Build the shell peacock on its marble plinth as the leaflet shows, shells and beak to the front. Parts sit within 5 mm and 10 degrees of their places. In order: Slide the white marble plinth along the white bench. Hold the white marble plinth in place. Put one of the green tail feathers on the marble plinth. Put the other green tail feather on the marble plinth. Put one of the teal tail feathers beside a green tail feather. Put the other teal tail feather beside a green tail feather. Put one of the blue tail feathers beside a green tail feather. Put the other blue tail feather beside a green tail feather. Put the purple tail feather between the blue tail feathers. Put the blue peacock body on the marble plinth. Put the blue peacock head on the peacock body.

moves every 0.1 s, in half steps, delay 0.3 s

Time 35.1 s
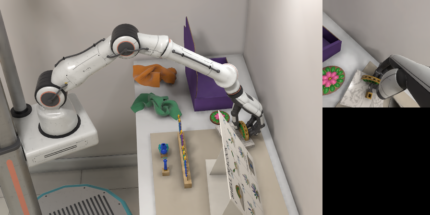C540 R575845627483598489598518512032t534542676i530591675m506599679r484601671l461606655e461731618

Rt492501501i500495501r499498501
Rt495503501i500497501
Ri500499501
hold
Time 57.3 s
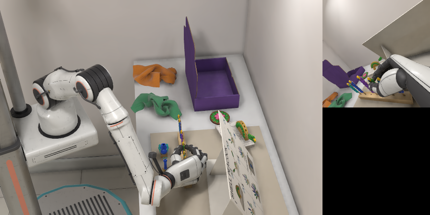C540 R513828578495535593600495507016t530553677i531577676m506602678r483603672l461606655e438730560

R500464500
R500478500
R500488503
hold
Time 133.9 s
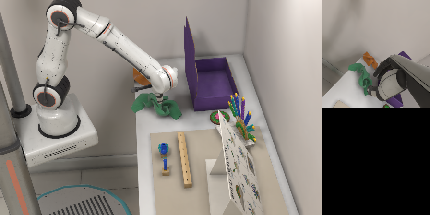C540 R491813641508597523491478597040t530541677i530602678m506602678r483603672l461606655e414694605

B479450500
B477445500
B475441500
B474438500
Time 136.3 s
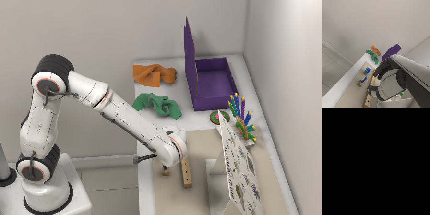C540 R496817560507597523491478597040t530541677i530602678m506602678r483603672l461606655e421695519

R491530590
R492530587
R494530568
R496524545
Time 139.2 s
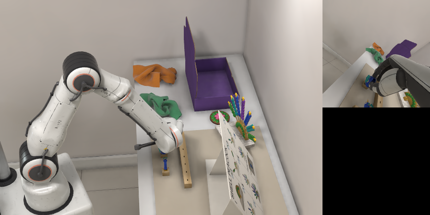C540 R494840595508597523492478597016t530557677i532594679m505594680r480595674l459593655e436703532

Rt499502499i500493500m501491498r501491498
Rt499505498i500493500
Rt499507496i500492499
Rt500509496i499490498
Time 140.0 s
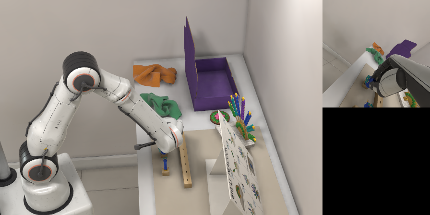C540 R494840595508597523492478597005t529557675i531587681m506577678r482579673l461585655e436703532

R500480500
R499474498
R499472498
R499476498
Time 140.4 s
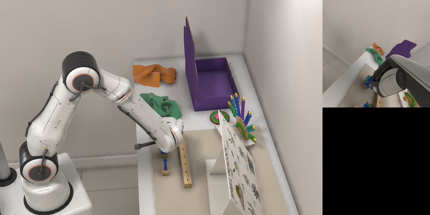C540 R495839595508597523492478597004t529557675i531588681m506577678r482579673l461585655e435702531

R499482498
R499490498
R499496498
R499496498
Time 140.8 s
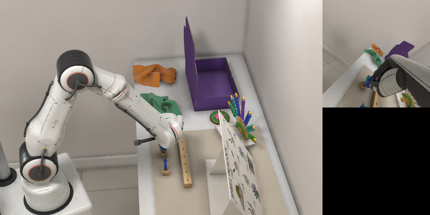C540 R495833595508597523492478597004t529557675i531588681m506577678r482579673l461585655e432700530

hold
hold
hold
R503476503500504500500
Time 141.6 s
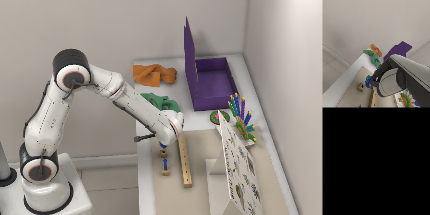C540 R496827596508597522495478597004t529557675i531588681m506577678r482578673l461585655e427698530

R539404525500526500500
R544404526500528500500
R547410526500530497500
R551416528500534497500
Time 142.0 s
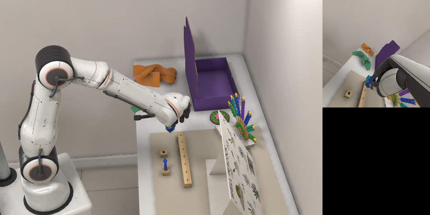C540 R503807600511597521511478597004t529557675i531588681m506577678r482578673l461585655e416694528

R554428528500536500500
R557444528500536500500
R556462524500534497500
R555478522500534497500
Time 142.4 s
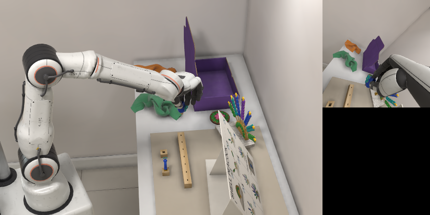C540 R515789607516597517535479591004t529557675i531588681m506577678r482578673l461585655e411692527

R553492521500532497500
R551508518500530497500
R546518514499528498500
R540524514499526498500
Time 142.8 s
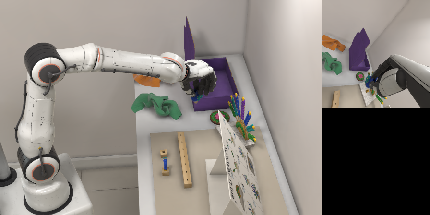C540 R528784612519597512556479580004t529557675i531588681m506577678r482578673l461585655e414693530

R536528512500522497500
R532532507500520497500
R528532506499518498500
R525532505499516498500
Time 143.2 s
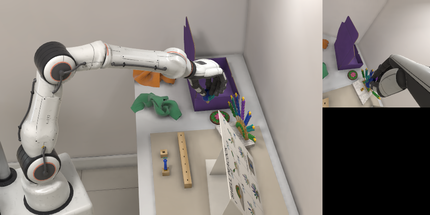C540 R537788615521597509571479567004t529557675i531588681m506577678r482578673l461585655e420696535

R524534504499514498500
R521536503499514498500
R520534502500512497500
R520534502500512497500
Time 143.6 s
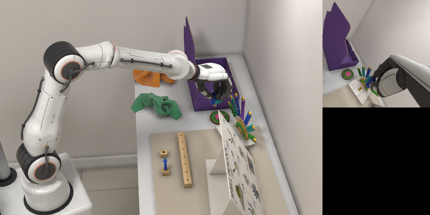C540 R544795617522597506578479558004t529557675i531588681m506577678r482578673l461585655e425699540

R521536501499512498500
R521536501499514498500
R521538501500514500500
R523544502500514500500
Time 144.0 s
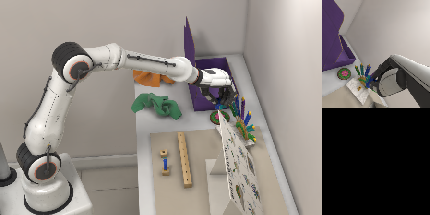C540 R548803619523597504583479551004t529557675i531588681m506577678r482578673l461585655e430702544

R527552504499514498500
R529562504500516497500
R532568504500518497500
R528570503502516499500
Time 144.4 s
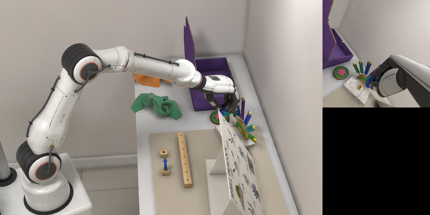C540 R553813620522598501588480542004t529557675i531588681m506577678r482578673l461585655e436707549

R520560502502512499500
R510536500
R503512497499502498500
R500500497499502498500
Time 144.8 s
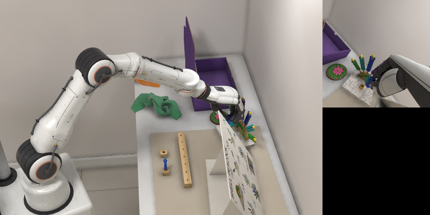C540 R559828621522598499592480532004t529557675i531588681m506577678r482578673l461585655e444716555

hold
hold
hold
hold
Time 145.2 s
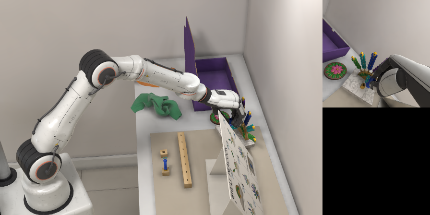C540 R559830621522597498593479531004t529557675i531588681m506577678r482578673l461585655e445717556

hold
hold
R499496496
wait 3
R497502500
R497506503
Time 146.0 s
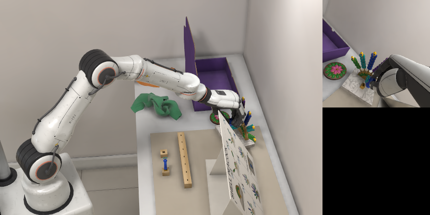C540 R559830620523597498593479531004t529557675i531588681m506577678r482578673l461585655e445717556

R497504503502498499500
R497500500
hold
hold
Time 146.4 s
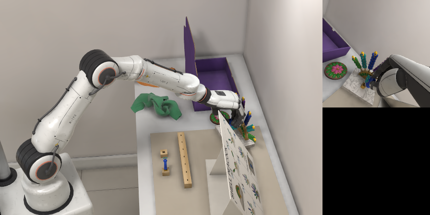C540 R559831621523597499592479532004t529557675i531588681m506577678r482578673l461585655e445717557

hold
R499500498
R497502497
R497504497
R500504497
R499504498
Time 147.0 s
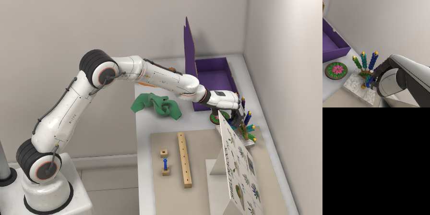C540 R559831621523597499592479532004t529557675i531588681m506577678r482578673l461585655e445717557

R499504498
R499502498
R499502498
hold
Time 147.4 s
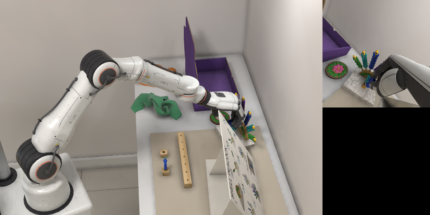C540 R559833621523597499592479532004t529557675i531588681m506577678r482578673l461585655e445718557

hold
hold
hold
R500502497
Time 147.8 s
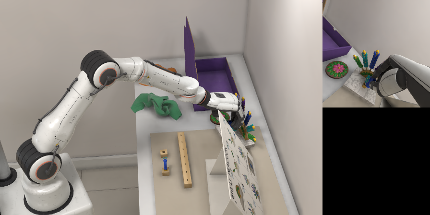C540 R559833621523597499592479532004t529557675i531588681m506577678r482578673l461585655e446718557

R500506497
R499510498
R499508498
R499506498
hold
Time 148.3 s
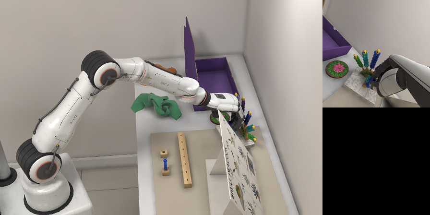C540 R559835621523597499592479532004t529557675i531588681m506577678r482578673l461585655e446719557

R499500498
hold
hold
Rt504490500i500505500
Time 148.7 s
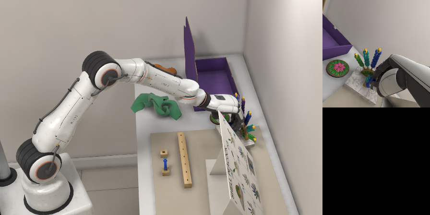C540 R559836621523597499592479532004t529557675i531588681m506577678r482578673l461585655e447719558

Rt508484500i500508501
Rt511485499i500509501
Rt503489500i500506500
Rt496498501i500505499
Rt492501502i499505499
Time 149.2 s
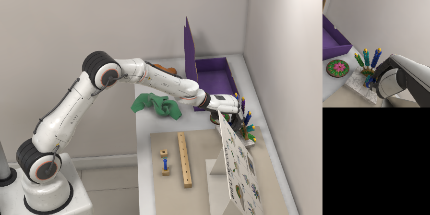C540 R559836621523597499592479532017t535547675i531593681m506577678r482578673l461585655e447719558

Rt494502502i499503499
Ri499500499
Rt498500500i500498498
Ri500497498
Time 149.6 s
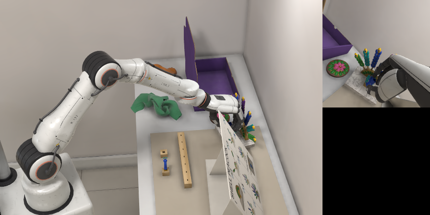C540 R559836621523597499592479532026t532542676i531600680m506577678r482578673l461585655e447719558

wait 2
R495480497
R490462498
R486440499
R477432498
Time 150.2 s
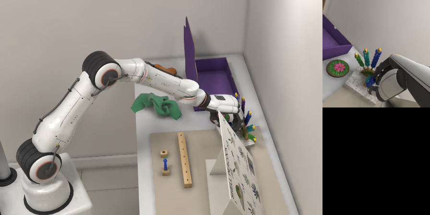C540 R559836621523597499592479532024t530542677i530597678m506577678r482578673l461585655e446719557

R465432495497502503500
R450444490493502504500
R438472484491502505500
R434496479489504506500
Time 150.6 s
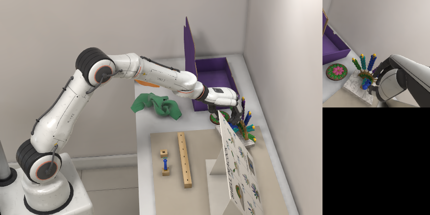C540 R555823621523597499592478531024t530542677i530597678m506577678r482578673l461585655e439711554

R455506483
R481504492
R495504497497500503500
R497500497
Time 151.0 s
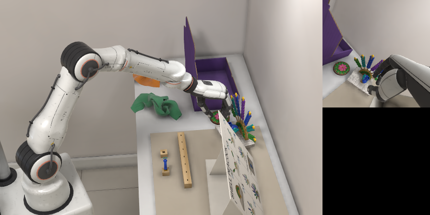C540 R543818618521598493594482531024t530542677i530597678m506577678r482578673l461585655e431705551

hold
hold
hold
Ri500501500
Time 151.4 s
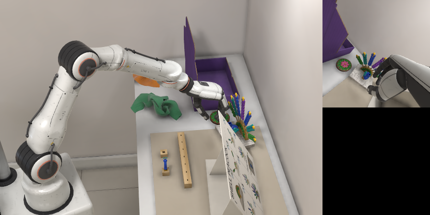C540 R542818617520598491594484531024t530542677i530597678m506577678r482578673l461585655e431706552

Rt499494502i500508502m499504501r500498499
Rt497476504i501524504m499523505r502487489l502493497
Rt494457501i503540501m501543505r504473461l509475480
Rt493453497i503540497m503557500r504480438l511467452
Rt495464495i502524497m504550496r502494442l506481442
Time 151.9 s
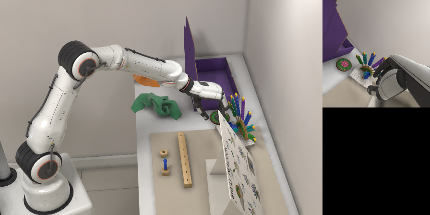C540 R542818617520598491594484531039t528535679i530606680m505583680r482574670l462583655e431706552

Ri501513497m502530495r500505467l500496452
Rm501513497r500502488l498505479
Rl500502493
R493500495t500502501i500496501m500498500r500501494l500500497
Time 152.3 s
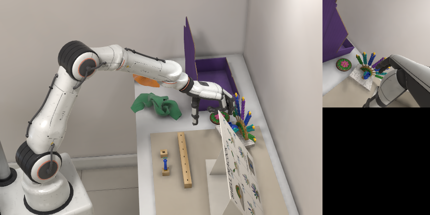C540 R542818617520598491594484531137t522486676i533646678m509646679r486556602l470554594e431706552

R464504475494502502500t500508501i500489501m500492500
R433508454488504505500t500511501i500487500m500488500
R417508444485504504500t500513501i500489500m500488500
R416510442484504506500i500490500m500488500
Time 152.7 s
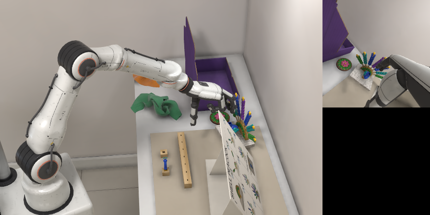C540 R539819615519598489594485530137t521486676i533643678m509646678r486557595l470556586e430704551

R417512444484504508500i500488500m500488500
R414512444484506508500i500489500m500488500
R414512444484506508500t500501498i500489500m500488500
R413512442484506508500t500508499i500488500m500488500
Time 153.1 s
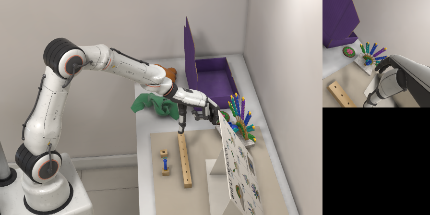C540 R521821603516596478595491529107t522501679i533627678m509630678r486557594l470555585e420699545

R416512442484504508500t500511500i500489500m500488500
R419512445484504508500t500511500i500488500m500488500
R435514453487504506500t500512500i500488500m500488500
R454518466489504506500t500511500i500488500m500488500
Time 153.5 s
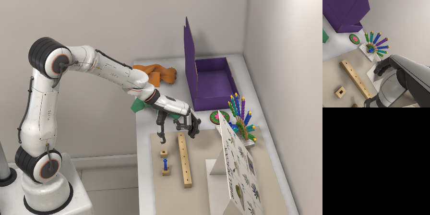C540 R503824590511594467596498526086t522507677i533612678m509615678r486557594l470555585e411695540

R475514479t500511500i500488500m500488500
R491506492t500511500i500494500m500494500
R497500497t500511500i500495500m500495500
Rt500512500m500497500
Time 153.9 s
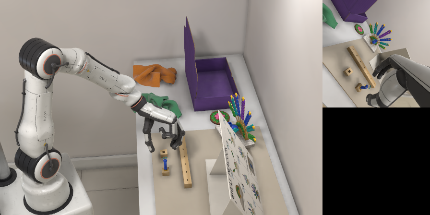C540 R492827582507592461597503524057t522520677i533598678m509599678r486557594l470555585e408693538

R499498498t500512500
Rt500504499i500497499m500497499r500500499l500500499
Rt501514497i499493498m500492498r500500496l501501497
Rt500503500i500501500m500499500r499500500l501500500
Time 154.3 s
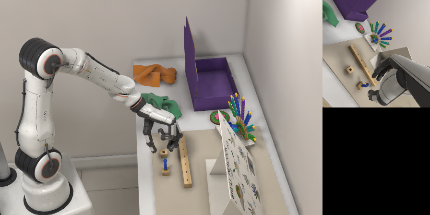C540 R492827582507592460597503524038t522534677i533593678m509594678r486557594l470555585e408694538

R500502497t500508498i500498499m500498499r500500499l501500499
R499522493500502500500t499497501i501504501m500504501r500500502l500500502
R500542490l500500501
R500554487
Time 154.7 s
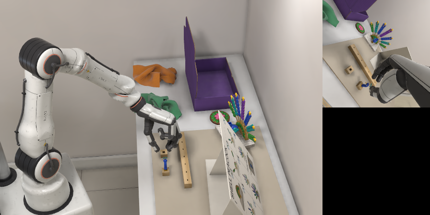C540 R492828582507592460597503524027t522542676i533591677m509591677r486557593l470556584e408694538

R501554489t500498501
R500550487i500501500
R501546489
R501532492
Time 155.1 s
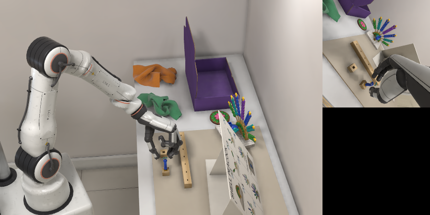C540 R492838580506591460597504523031t521540676i534592678m509593678r486557594l470556585e414696544

R499520493
R499510496
R500504497
hold
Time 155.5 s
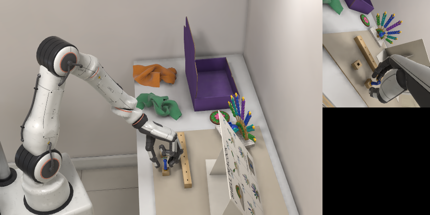C540 R492846578506591460597504523032t521540677i534593678m509593678r486557594l470556585e418699548

R499500498
R499500498
hold
hold
Rt500505500i500495500m500496500
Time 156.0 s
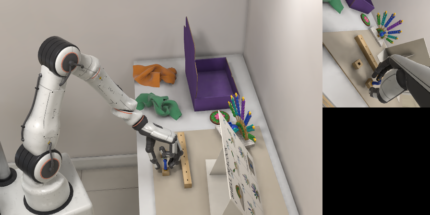C540 R492847578506591460597504523032t521540677i534593678m509593678r486557594l470556585e418699548

hold
Rt500505500m500495500
Rt500505500i500495500m500495500
Rt500504500i500495500m500495500
Rt500504500i500495500m500495500
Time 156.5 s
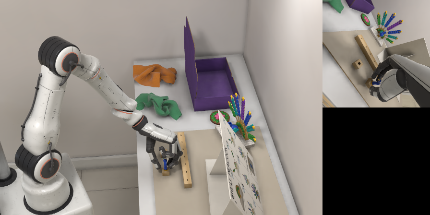C540 R492847578506591460597504523023t522544677i534589678m509589678r486557594l470556585e418699548

Rt500504500i500495500m500495500
Rt500504500i500495500m500495500
Rt500505500i500495500m500495500
Rt499505500i500495500m500501500
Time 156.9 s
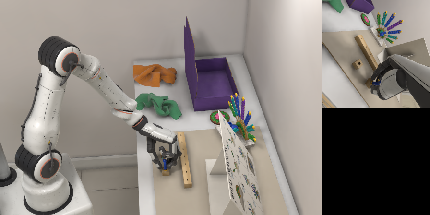C540 R492847578506591460597504523013t522549677i534583678m509583678r486557594l470556585e418699548

Rt499505500i500495500
Rt500501500i500499500m500498499
Rt500504498i499499499m500493498r500500499l500500499
Rt501508497i499498498m500491497r500500496l501500496
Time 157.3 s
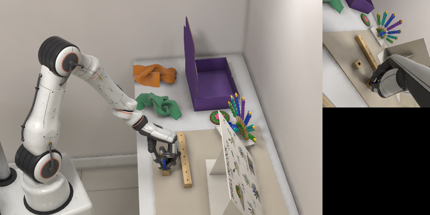C540 R492847578506591460597504523005t521554677i534577678m509583679r486557594l470556585e418699548

Rt501512496i499496498m500492497
Rr500500496l501501496
Rr500500496l501501496
Rm499491496r500500496
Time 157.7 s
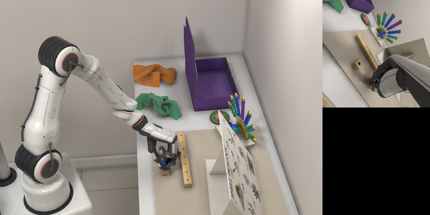C540 R492847578506591460597504523002t522555676i533574676m509581678r486557591l470556582e418699548

Rr500501496l500501497
Ri500499500r500501496l500501497
hold
R499496498r499501496l500501497
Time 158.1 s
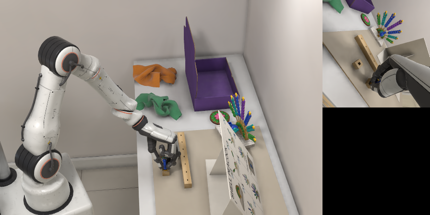C540 R492847578506591460597504523000t522555676i533573676m509581678r486557586l470557578e418699548

R499490498
R500484497
R500478497i499498499r500502498l500501498
R499474498
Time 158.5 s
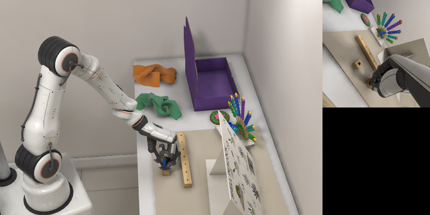C540 R492846578506591460597504523000t523555676i533573676m509581678r486558582l469558574e418699548

R499472498
R499478498t499510497i500499500r499502499
R502486499
R502494499
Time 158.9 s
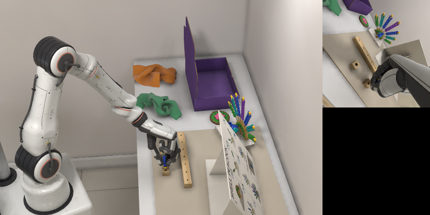C540 R492841578506591460597504523000t523556676i532572676m509580678r486560580l469559572e415697545

hold
R499498498
hold
hold
